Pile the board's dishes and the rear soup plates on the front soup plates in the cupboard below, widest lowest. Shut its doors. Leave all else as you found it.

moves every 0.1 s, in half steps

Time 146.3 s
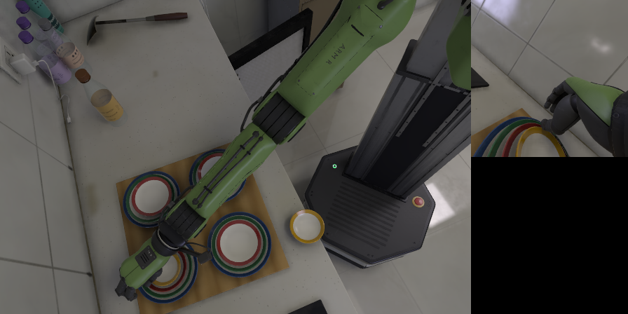C564 R419699259464588470431453445023t515528624i523566625m506566625r490541566e503646336

R515506518
R515508518t500499501
R515508518500498500500t499498501
R514506515
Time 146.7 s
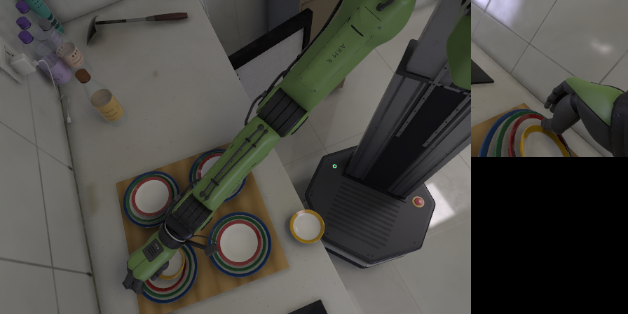C564 R422700263464588470432453444021t515529624i523566625m506566625r490541566e505649342

R514502515t499498501
R508482509
R505458507t500498500
R517444519498500503500t500499500
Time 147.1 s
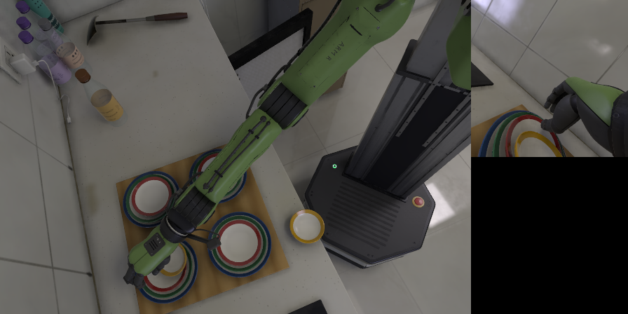C564 R424696265464588470432453444023t515527625i523566625m506566625r490541566e505651348

R535446539494496506500t500500499
R553460556493490508500t500501500
R563478564494486506500
R555492557495486504500
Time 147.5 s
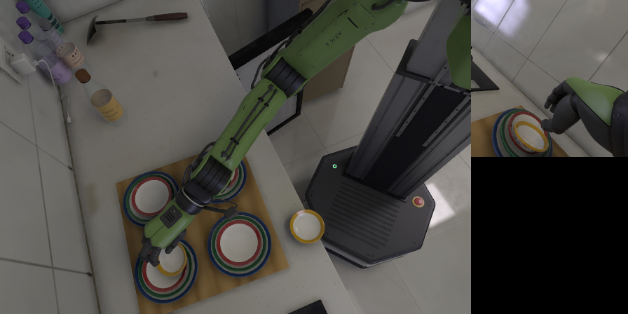C564 R435687278462585463439447441023t515528625i523566625m506566625r490541566e507653369

R541498542495486504500
R522502522
R509502508
R503500499
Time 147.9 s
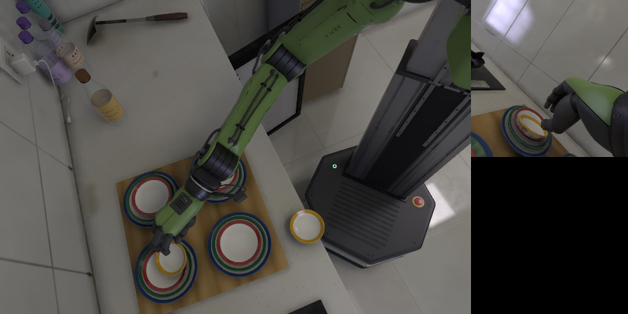C564 R439687282463584460443446439023t515528625i523566625m506566625r490541566e508651379

R501500498500500500500
hold
hold
R507520511495490504500
R513538521491484508500
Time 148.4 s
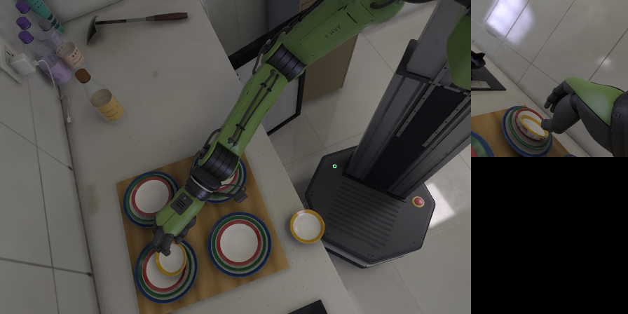C564 R440688282463583458445444438023t515528625i523566625m506566625r490541566e509651380

R510548519492486507500
R501548505494492506500
R496542491495498504500
R491530483499502502500
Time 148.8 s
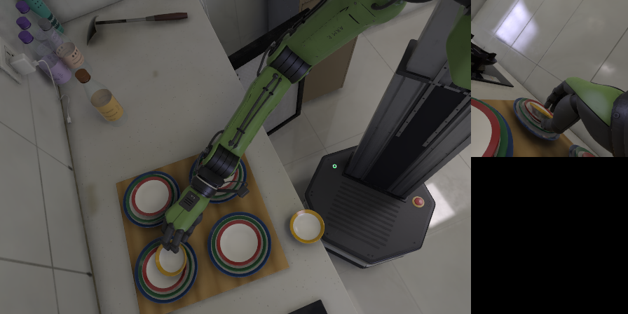C564 R441697284463579452452439437023t515528625i523566625m506566625r490541566e511654378

R493516489
hold
hold
Rt500505500i500496500m500496500
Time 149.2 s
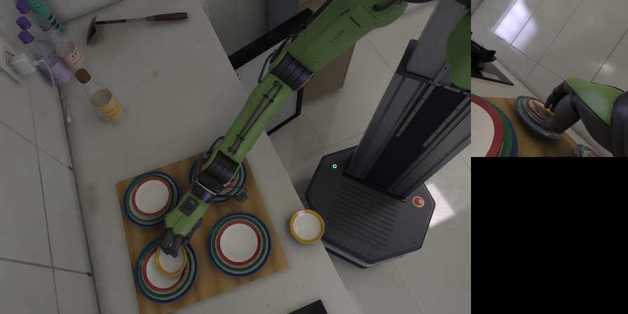C564 R439700282462579452451439438023t515528625i523566625m506566625r490541566e512655375

Rt500506500
Rt500506500i500496500m500496500
Rt500506500i500495500m500496500
Rt500505500m500496500
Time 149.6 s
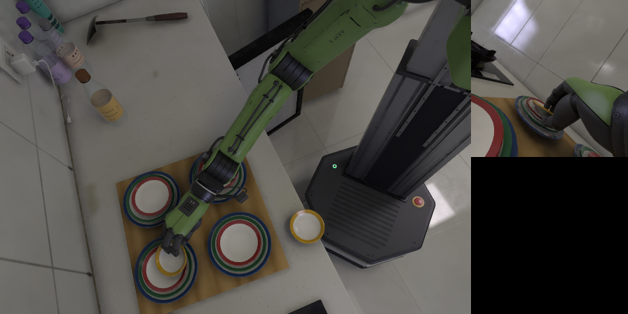C564 R439700282462579452451439438013t515534625i523562625m506562625r490541566e512655375

Rt500505500i500495500m500496500
Rt500506499i500495500m500495500
Rt500506499i500495500m500496500
Rt500503500i500495500m500495500
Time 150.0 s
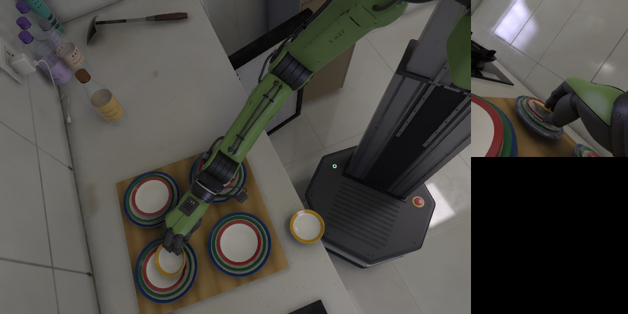C564 R439700282462579452451439438002t515539625i523556626m506557625r490541566e512655375

Rt501507498i500497499m500498499
Rt502521491i498492496m500492495r500500498
Rt504533483i497487493m499487492r500500497
Rt505534481i496484492m499484491
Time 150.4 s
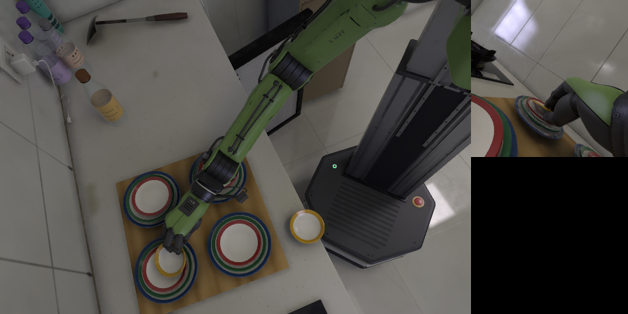C564 R439700282462579452451439438000t515541624i524555625m506556625r490541565e512655375

R500496500497498501500t504532483i496483492r500500497
R502476501493492505500r500500497
R505456503487486511500t506532483i499481492
R524452507481480512500t506532483i502480491m504488493r500500497
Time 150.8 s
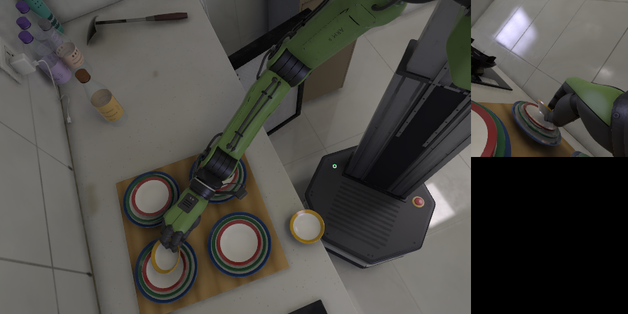C564 R440697282461576448455435439000t514542624i517556625m501552624r490541561e511653378

R545462514482476511500
R571478520487474506500
R593490523494474503500t501532482i495484492m500485491r500501497
R604498527497476501500i494487494
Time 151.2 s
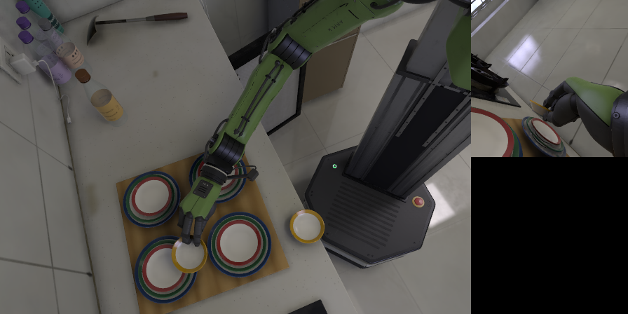C564 R454690286469567433472426439000t516541624i526553625m506556625r490541558e513651389

R606498528500478500500
R606500528500480500500t503532483i497484493r500501499
R608500529500482500500
R609500528500486500500
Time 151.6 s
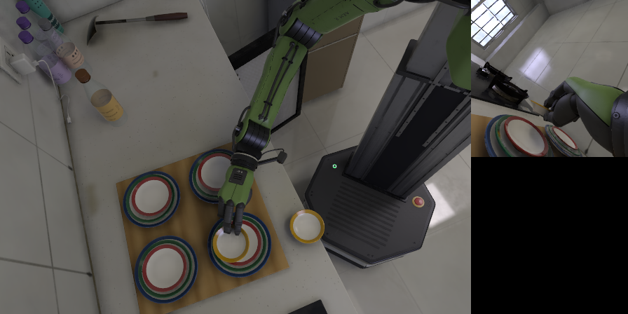C564 R477690292479567429481426436000t515542624i526553625m506556625r490542556e521649402

R609498528500490500500
R609498528
R608498529
R606500528498506499500
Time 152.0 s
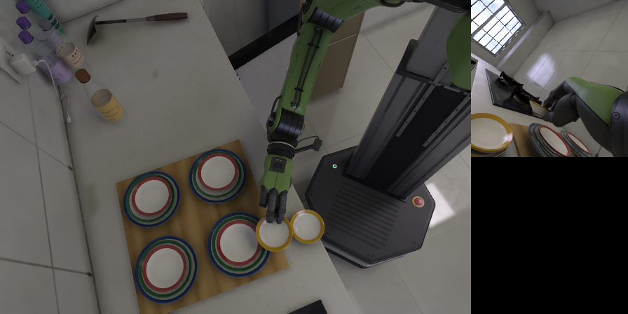C564 R501690297481567428484426435000t515541624i526552625m506556625r490543556e536648411

R600498527498512499500
R584498523500514500500
R560498516500514500500
R532498509500510500500
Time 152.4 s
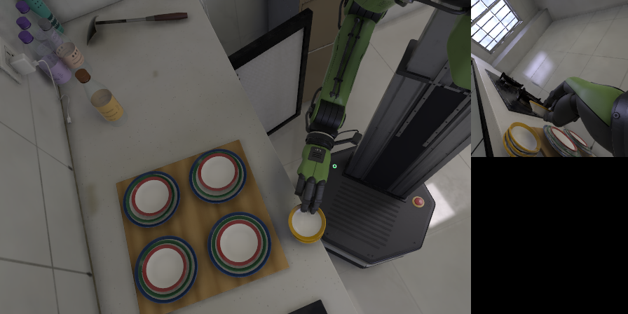C564 R518689302475567430478426437000t515541624i526552625m506556625r490543556e560648414

Rt504533482m499483490r500501500
hold
hold
R501516498498504499500
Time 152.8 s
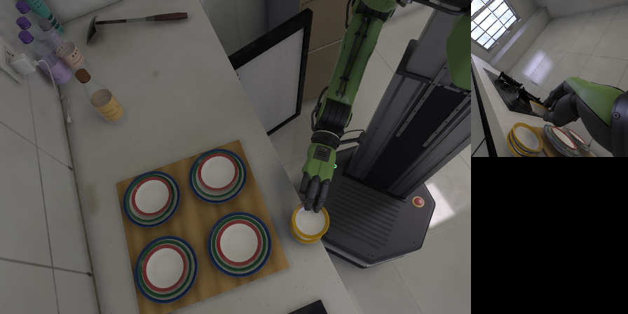C564 R520689303473567431477426437000t515541624i526552625m506556625r490543556e563648414

R503530495500508500500
R502538492500508500500
R499538490500506500500
R498534492501504498500
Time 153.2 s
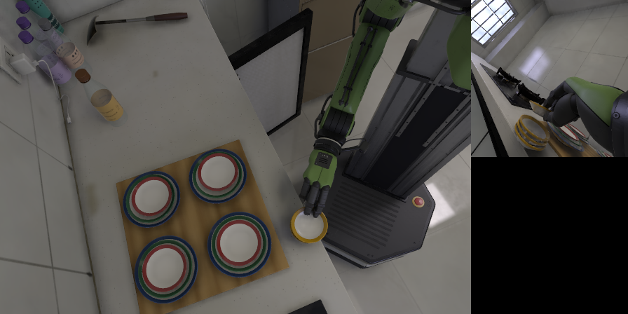C564 R520697301469567432473426439000t515541624i526552625m506556625r490544556e567651409

R499526495500504500500t503526488i495488494m499487493
R499514497500502500500t501509497i498496499m500495498
Rt500499500i500501500m500501500
R500500500t500498500i501502500m500502500
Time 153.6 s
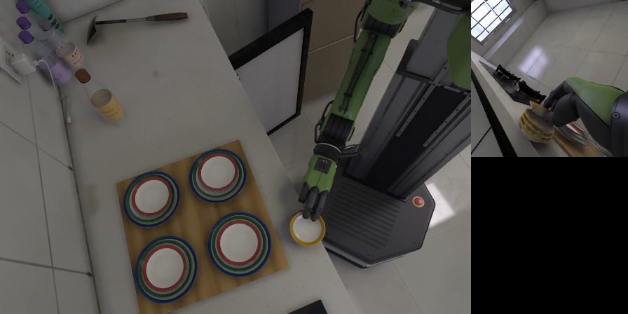C564 R520700301469567433472426439000t515540624i526553625m506557626r490544556e568653406

Rt500497500i501503500m500503500
Rt500497500i501504500m500504500
Rt500495500i499506500m500505500r500498504
Rt500495499m500502499r500497506
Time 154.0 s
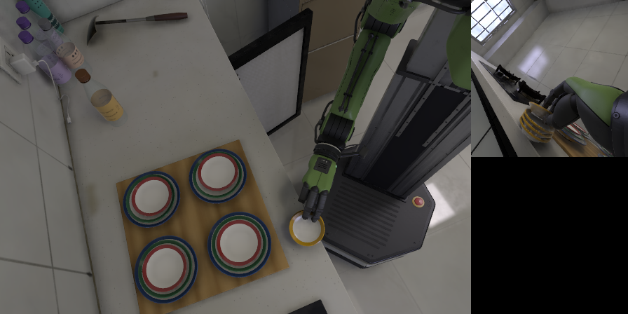C564 R520700301469567433472426439009t515535625i527558625m506561626r490543557e568653406

Rt500496499i498503500r500497507
Ri498501501m500499500r500499506
hold
Ri499500500r500500503
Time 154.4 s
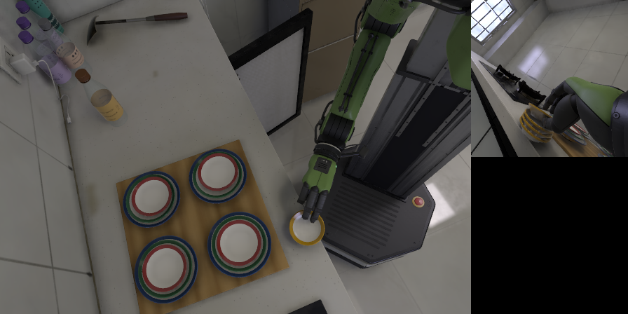C564 R520700301469567433472426439015t515531624i525561626m506562625r490540565e568653406

Rt500501501
hold
hold
Rt501502500
